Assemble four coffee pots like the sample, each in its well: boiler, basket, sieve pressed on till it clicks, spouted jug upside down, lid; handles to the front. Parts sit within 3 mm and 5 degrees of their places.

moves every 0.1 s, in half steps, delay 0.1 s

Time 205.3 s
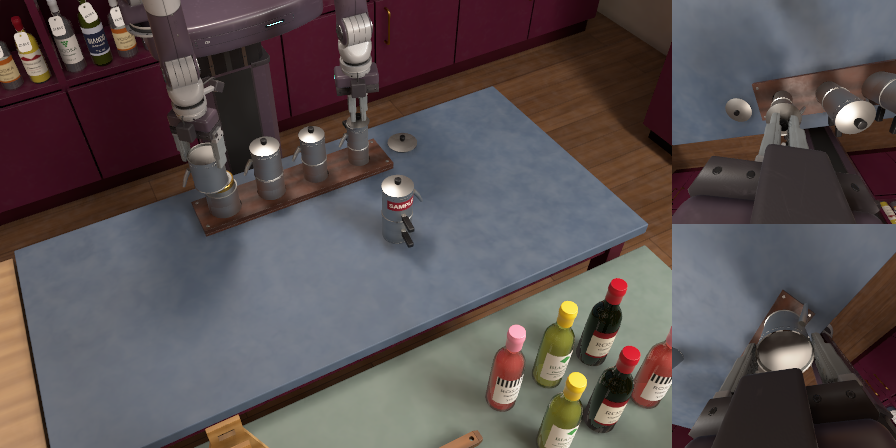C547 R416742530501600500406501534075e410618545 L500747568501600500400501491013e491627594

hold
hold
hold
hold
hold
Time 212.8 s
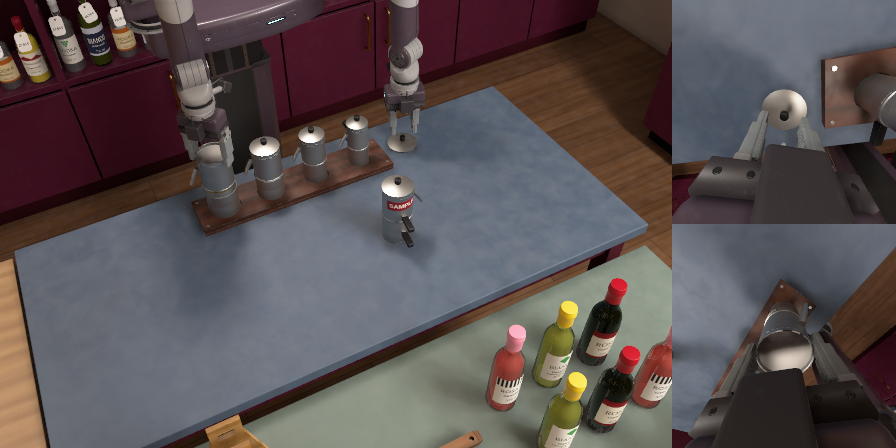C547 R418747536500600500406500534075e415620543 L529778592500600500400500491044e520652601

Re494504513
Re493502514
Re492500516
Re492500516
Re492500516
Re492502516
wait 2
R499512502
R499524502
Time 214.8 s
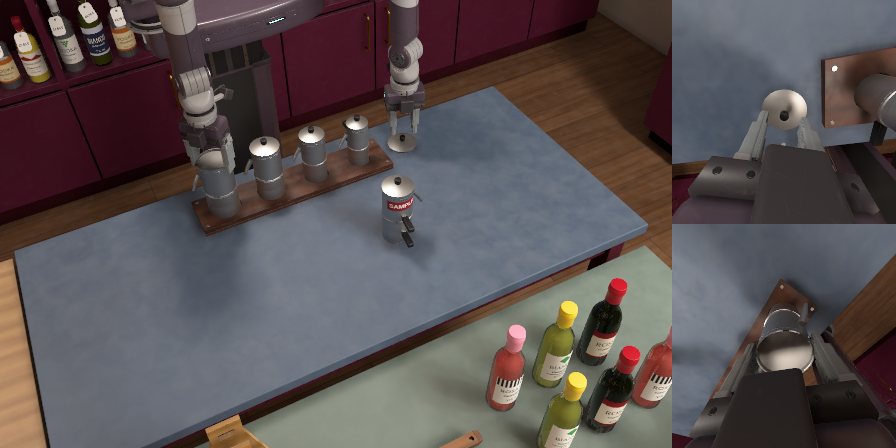C547 R418751536500600500406500534075e416625540 L529778592500600500400500491044e520652601

L496518503
L496532503
L496536503
L499532502500500500460
L499518502500500500460
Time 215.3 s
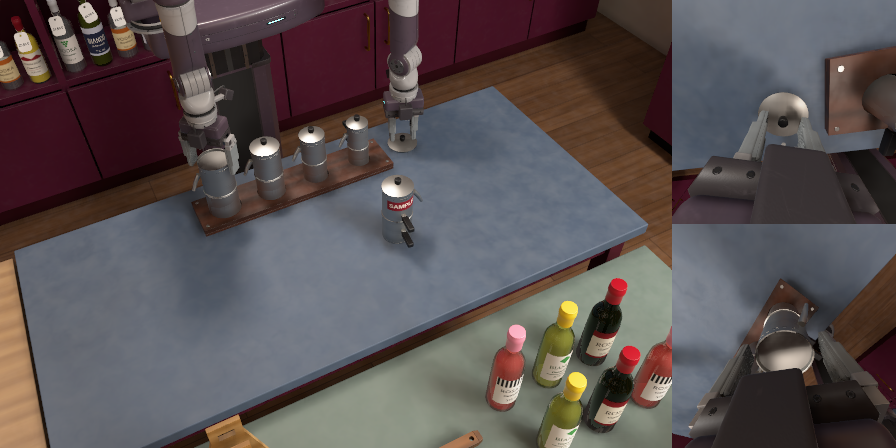C547 R418752536500600500406500534094e416625540 L529784592499600500400499491044e520657600

L500506500498500499460
L499502502498500499486
R499498502
R499486502
R497472501
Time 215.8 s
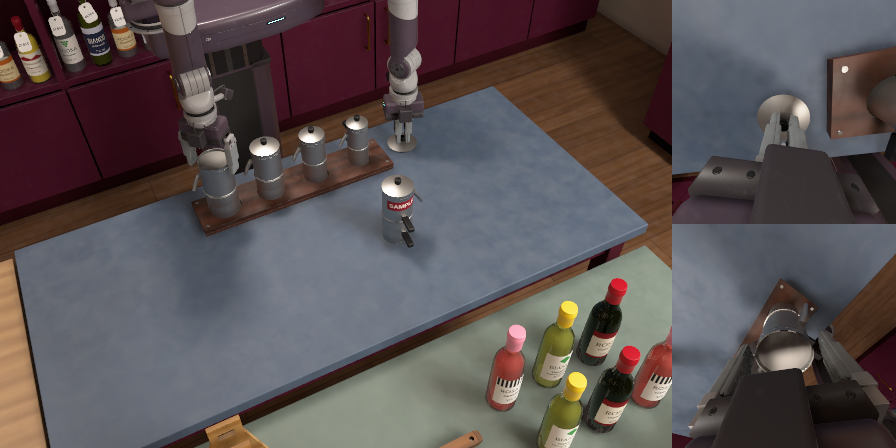C547 R418751536500600500406500534094e416625540 L529785592500600500400500491013e520660601

R494460499
R485456495 L500498500
R466468483 L500486500
R443484472 L497470501
R418494459500500500500 L496466500
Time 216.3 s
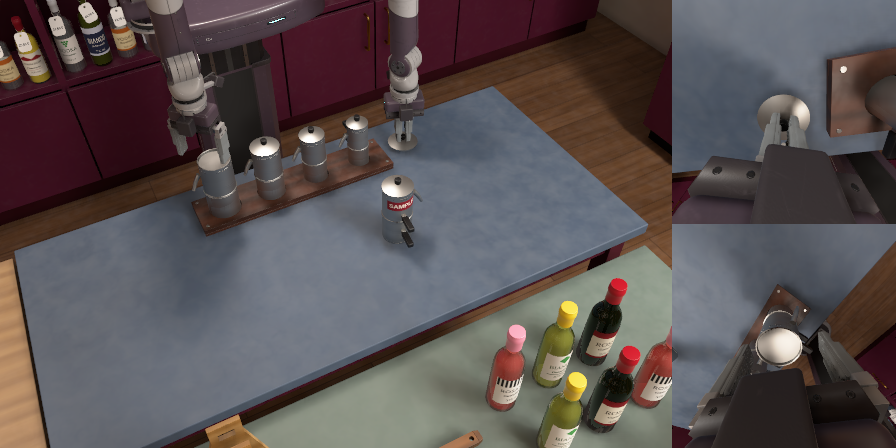C547 R413742534500600500406500534094e410616544 L529783592500600499400499491013e520659601

R401498451 L494466499
R393498450 L491462496
R392496447 L486454493
R392496449 L477436488
R392498449 L470416483
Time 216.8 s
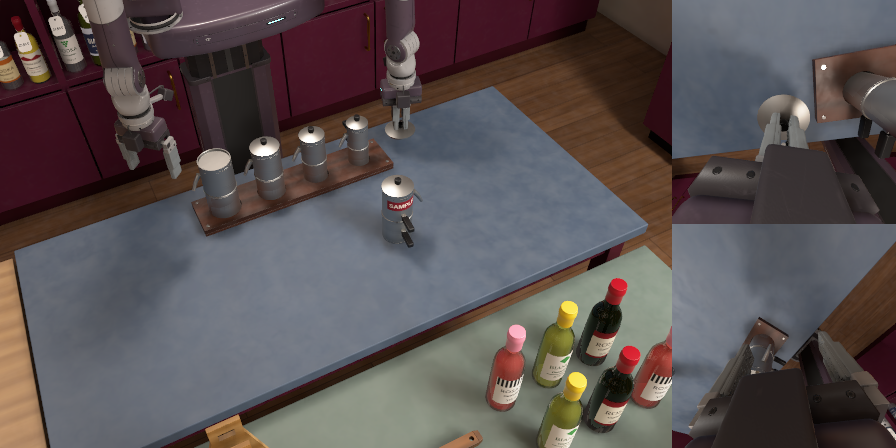C547 R388740521501600500406501534094e389616540 L527772591500600499400500491013e517648601

R399500452 L465400480
R409498458 L463396480502500501500
R431498468 L465410480
R453500477 L470432483
R477502488 L475458488
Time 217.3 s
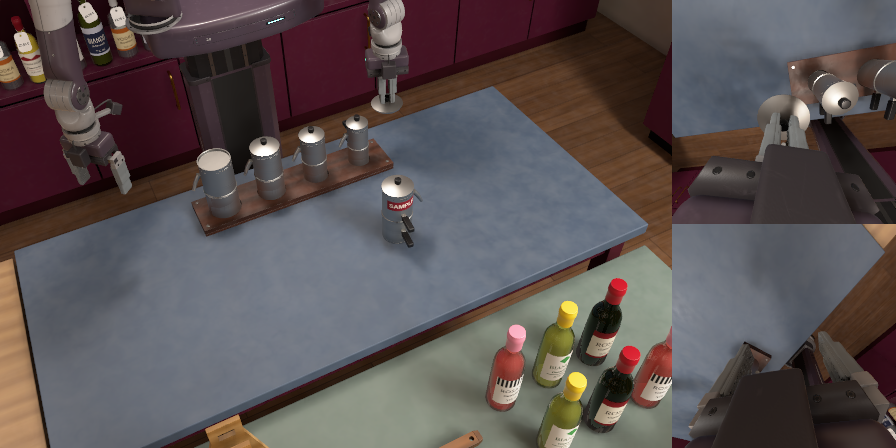C547 R365739510501600500406501534094e372619539 L518747586501600500400501491013e504626603

L479476488
L468484480
L452486472
L427486457
L408488446
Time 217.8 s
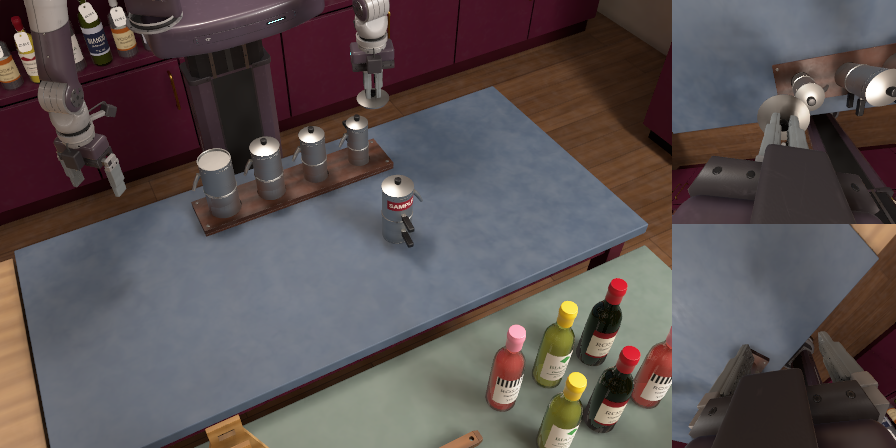C547 R364740509500600500406500534094e371620539 L508740580501600500400501491013e496619603

L396490440
L392490438
R499500502 L391490435
L391490435498500504500
L389490436
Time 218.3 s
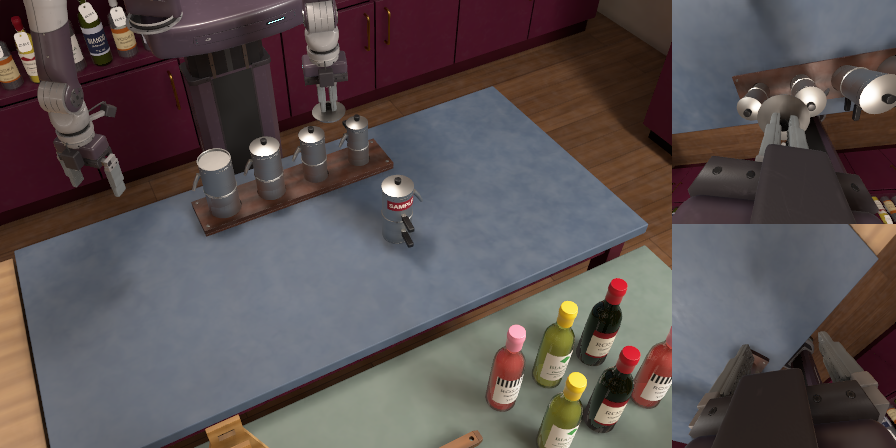C547 R363740509500600500406500534094e371620539 L484737566501600501400501491013e479618596

L391490437
L396492440
L403496443
L422498455
L444500468
